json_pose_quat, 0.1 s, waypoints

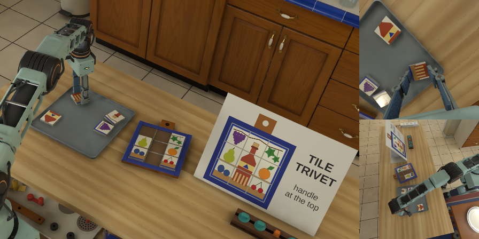R 670 271 31, -1 0 -100, 40 92 -1, 52. Base. Camera -316 -600 1223, 65 30 -70, 54 -83 14
{"arm": {"position": [0.670, 0.271, 0.031], "rotation": [0.004, -0.202, -0.979, 0.003], "gripper": 0.052}, "base": [0.000, 0.000, 0.000]}

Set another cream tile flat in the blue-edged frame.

{"arm": {"position": [0.669, 0.272, 0.030], "rotation": [0.003, -0.201, -0.980, 0.000], "gripper": 0.047}, "base": [0.000, -0.001, 0.000]}
